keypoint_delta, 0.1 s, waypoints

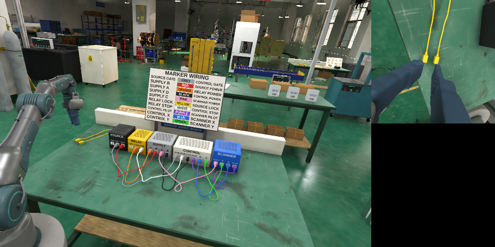R -611 562 1125, 20 96 -18, 73 -27 -62, 21. Base. Camera 1481, 3 41 91, 100 -8 0

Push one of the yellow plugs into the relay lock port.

R484530505502500500506500505 B500501500
